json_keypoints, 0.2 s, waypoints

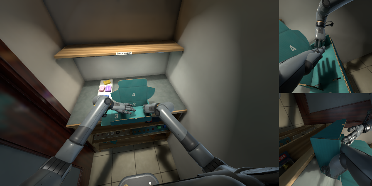R 588 -148 877, 72 -8 -69, 0 99 -12, 4, tips 16 38 122, 25 58 124, 6 57 123, -13 57 120. L 540 66 894, -4 -8 -100, -25 97 -6, 22, tips 58 -103 74, 33 -143 96, 6 -140 114, -22 -144 97. Base. Camera 127 -10 1524, 71 -9 -70, -13 -99 0
{"right": {"points": [502.1, -137.8, 960.1, 588.1, -159.6, 878.4, 588.1, -136.2, 875.6], "thumb": [16.3, 37.7, 122.3], "index": [24.5, 58.1, 124.0], "middle": [5.6, 57.4, 123.0], "ring": [-13.5, 56.8, 120.1]}, "left": {"points": [544.8, 74.9, 1013.3, 534.4, 85.9, 892.4, 544.8, 45.7, 895.0], "thumb": [58.2, -103.2, 74.1], "index": [33.3, -142.7, 96.3], "middle": [5.6, -139.8, 114.1], "ring": [-21.9, -144.2, 96.5]}, "base": [0.0, 0.0, 0.000]}

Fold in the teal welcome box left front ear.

{"right": {"points": [503.2, -137.6, 947.0, 589.2, -158.2, 865.3, 589.1, -138.3, 862.7], "thumb": [20.9, 65.7, 108.7], "index": [23.5, 41.2, 117.1], "middle": [5.6, 51.6, 120.6], "ring": [-13.5, 55.4, 119.4]}, "left": {"points": [529.8, 102.3, 1046.4, 516.5, 117.2, 925.8, 532.7, 73.3, 927.7], "thumb": [57.6, -103.4, 74.1], "index": [33.2, -141.9, 96.8], "middle": [5.6, -151.3, 103.1], "ring": [-22.0, -143.8, 97.1]}, "base": [0.1, 0.0, 0.000]}
